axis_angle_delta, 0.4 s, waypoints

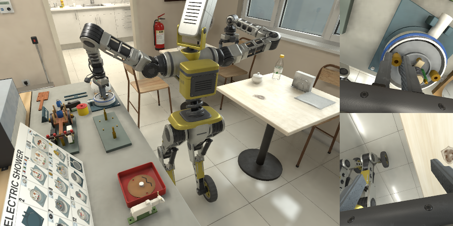R 288 -404 241, 0 0 -100, 0 -100 0, 110. L 265 464 78, 0 0 -100, 93 37 0, 16. Base. Camera -966 480 697, 79 -29 -54, -34 -94 -1

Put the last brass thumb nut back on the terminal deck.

right position: 0.0 0.0 0.0
left position: 0.0 0.0 -0.7; gripper: 0.0
